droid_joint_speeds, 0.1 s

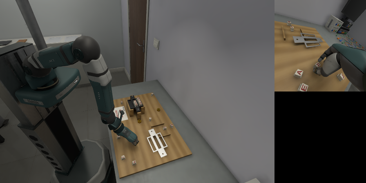R joints 7 63 117 -39 22, 547 -35 42, 10 21 -97, 91 -41 1, 15, tips 15 26 124, 15 67 125, 7 44 74. Torso joints 790. Base. Camera 667 -475 773, -17 77 -61, 98 22 1

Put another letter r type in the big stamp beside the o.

[0.07, 0.46, 0.14, -1.32, 1.63, 0.84, 0.000, 0.000, 0.000, 0.000, 0.000, 0.000, 0.000, 0.000, 0.000, 0.000, 0.000, 0.000, 0.00]
